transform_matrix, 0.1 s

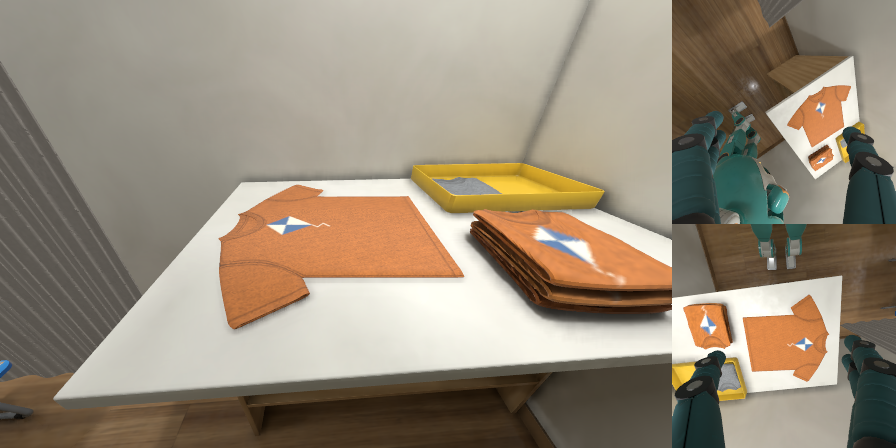R 439 4 1271, 0 0 -100, 0 100 0, 126, tips 0 -75 146, 12 74 147, -12 74 147. L 330 514 1272, 27 -26 -93, 83 -42 36, 126, tips 0 75 145, 12 -74 147, -12 -74 147. Base. Head 0 30. Camera 198 0 1058, 87 0 -50, 0 -100 0
right matrix: -1.000 0.000 -0.001 0.439 0.000 1.000 0.002 0.004 0.001 0.002 -1.000 1.271; gripper: 0.126; thumb: 0.000 -0.075 0.146; index: 0.012 0.074 0.147; middle: -0.012 0.074 0.147
left matrix: 0.489 0.831 0.266 0.330 0.866 -0.425 -0.264 0.514 -0.106 0.359 -0.927 1.272; gripper: 0.126; thumb: 0.000 0.075 0.145; index: 0.012 -0.074 0.147; middle: -0.012 -0.074 0.147
base: 0.000 0.000 0.000
head: 0.000 0.524

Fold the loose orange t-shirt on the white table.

right matrix: -1.000 -0.001 0.000 0.439 -0.001 1.000 0.003 0.004 0.000 0.003 -1.000 1.272
left matrix: 0.380 0.884 0.272 0.339 0.903 -0.291 -0.317 0.503 -0.202 0.366 -0.909 1.264
